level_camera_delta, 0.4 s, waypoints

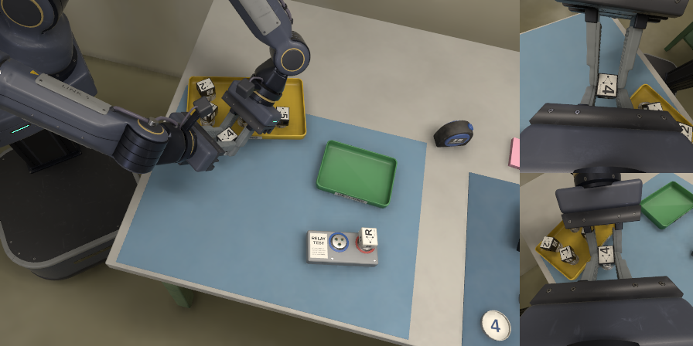R -31 763 438, 54 70 47, 66 0 -75, 29. L -24 792 444, -51 72 -47, -68 0 74, 32. Camera 865, 5 90 43, 100 -6 0

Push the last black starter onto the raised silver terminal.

R499492500499500502471 L499493499499501501469
